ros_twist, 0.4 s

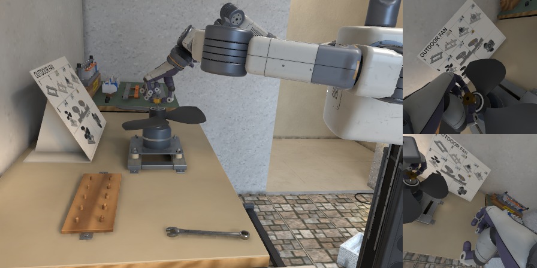R 545 -315 256, 0 0 -100, 100 6 0, 24, tips 17 20 106, 16 73 108, 6 44 74, -10 40 66, -22 39 60. L 633 -64 169, 0 0 -100, -100 0 0, 12, tips 17 -28 106, 18 -65 108, 6 -45 63, -11 -43 56, -22 -42 51. Base. Camera 358 953 414, 12 -94 -31, -99 -15 6

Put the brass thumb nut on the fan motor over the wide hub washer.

right_twist: {linear: {x: 0.000, y: 0.000, z: 0.000}, angular: {x: 0.00, y: 0.00, z: 0.00}}
right_gripper: {position: 0.024}
right_thumb: {thumb_x: 0.000, thumb_y: 0.000, thumb_z: 0.000}
right_index: {index_x: 0.000, index_y: 0.000, index_z: 0.000}
right_middle: {middle_x: 0.000, middle_y: 0.000, middle_z: 0.000}
right_ring: {ring_x: 0.000, ring_y: 0.000, ring_z: 0.000}
right_little: {little_x: 0.000, little_y: 0.000, little_z: 0.000}
left_twist: {linear: {x: 0.000, y: 0.000, z: -0.014}, angular: {x: 0.00, y: 0.00, z: 0.00}}
left_gripper: {position: 0.000}
left_thumb: {thumb_x: 0.000, thumb_y: 0.000, thumb_z: 0.000}
left_index: {index_x: 0.000, index_y: 0.000, index_z: 0.000}
left_middle: {middle_x: 0.000, middle_y: 0.000, middle_z: 0.000}
left_ring: {ring_x: 0.000, ring_y: 0.000, ring_z: 0.000}
left_little: {little_x: 0.000, little_y: 0.000, little_z: 0.000}
cmd_vel: {linear: {x: 0.000, y: 0.000}, angular: {z: 0.000}}
